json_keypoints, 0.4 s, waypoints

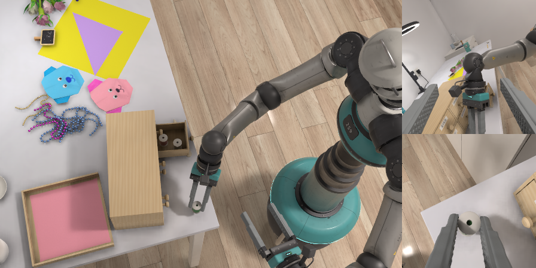R 526 35 61, 32 48 -82, 83 -55 1, 27. L 408 165 299, 18 -98 -7, -91 -14 -39, 80. Camera 701 466 1544, -15 -40 -90, -96 28 4
{"right": {"points": [487.5, -22.3, 159.1, 506.6, 47.6, 60.6, 545.6, 21.8, 61.0]}, "left": {"points": [386.8, 282.3, 306.8, 362.4, 157.7, 279.1, 453.6, 171.4, 317.9]}}

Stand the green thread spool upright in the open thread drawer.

{"right": {"points": [489.7, -76.0, 212.4, 519.6, -13.5, 113.9, 536.2, -24.6, 113.9]}, "left": {"points": [386.8, 282.2, 306.9, 362.4, 157.6, 279.1, 453.6, 171.3, 318.0]}}
